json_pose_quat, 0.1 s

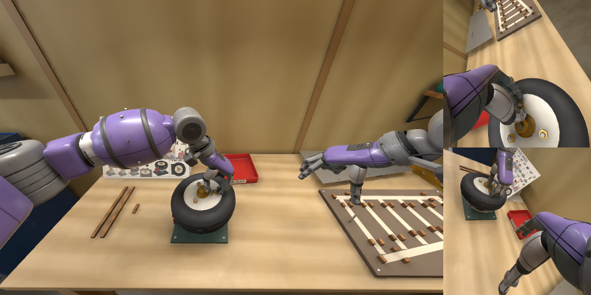R 416 -265 1070, 0 0 -100, 70 71 0, 96, tips 15 -12 123, 23 106 124, 6 106 125, -10 40 66. L 466 22 998, -6 25 -97, -24 93 26, 21, tips 15 -29 124, 24 -66 126, 7 -64 125, -10 -40 66. Base. Head 0 34. Camera 164 0 1360, 83 0 -56, 0 -100 0
{"right": {"position": [0.416, -0.265, 1.070], "rotation": [0.001, 0.381, 0.925, 0.000], "gripper": 0.096, "thumb": [0.015, -0.012, 0.123], "index": [0.023, 0.106, 0.124], "middle": [0.006, 0.106, 0.125], "ring": [-0.010, 0.040, 0.066]}, "left": {"position": [0.466, 0.022, 0.998], "rotation": [0.015, 0.125, -0.983, -0.130], "gripper": 0.021, "thumb": [0.015, -0.029, 0.124], "index": [0.024, -0.066, 0.126], "middle": [0.007, -0.064, 0.125], "ring": [-0.010, -0.040, 0.066]}, "base": [0.000, 0.000, 0.000], "head": [0.001, 0.600]}

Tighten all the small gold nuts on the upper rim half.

{"right": {"position": [0.416, -0.266, 1.070], "index": [0.023, 0.106, 0.125], "middle": [0.007, 0.107, 0.125]}, "left": {"position": [0.466, 0.021, 0.995], "rotation": [0.031, 0.244, -0.961, -0.127], "gripper": 0.022, "thumb": [0.015, -0.030, 0.124], "index": [0.024, -0.069, 0.127]}}
